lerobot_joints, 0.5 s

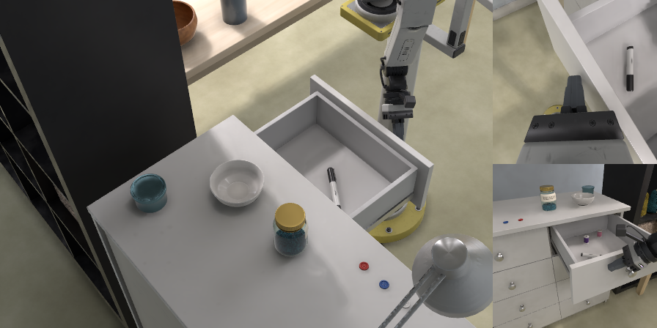R joints -57 57 143 3 -66 166, 297 269 116, 44 57 -69, 88 -44 19, 0. Camera 1283 994 1496, -36 -52 -78, -78 63 -6
{"j1.pos": -56.8, "j2.pos": 56.6, "j3.pos": 143.1, "j4.pos": 3.2, "j5.pos": -65.7, "j6.pos": 166.4, "grip.pos": 0}

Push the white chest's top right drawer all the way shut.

{"j1.pos": -45.9, "j2.pos": 56.7, "j3.pos": 136.4, "j4.pos": -0.8, "j5.pos": -62.3, "j6.pos": 165.1, "grip.pos": 0}
